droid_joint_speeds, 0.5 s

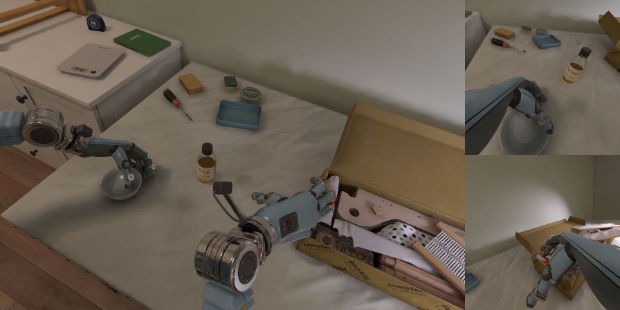R joints 11 19 -13 140 -21 -81 87, 522 -192 188, 60 45 -66, 66 -74 10, 108, tips 16 23 126, 25 155 127, 7 155 127, -11 156 122, -28 156 103. L joints 15 71 -26 120 67 -45 67, 444 178 52, -33 -67 -66, -89 -1 46, 60, tips 16 -51 128, 25 -127 127, 6 -127 127, -11 -128 122, -27 -131 106. Torso joints 334. Camera 174 -201 643, 61 26 -75, 48 -87 9

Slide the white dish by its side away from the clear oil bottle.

[0.00, 0.00, 0.00, 0.00, 0.00, 0.01, 0.00, 0.00, 0.000, 0.000, 0.000, 0.000, 0.000, 0.000, 0.000, 0.000, 0.000, 0.000, 0.000, 0.000, 0.000, 0.000, 0.000, -0.41, 0.26, 0.13, 0.28, -0.10, 0.24, 0.13, 0.45, 0.000, 0.000, 0.000, 0.000, 0.000, 0.000, 0.000, 0.000, 0.000, 0.000, 0.000, 0.000, 0.000, 0.000, 0.000, 0.001]
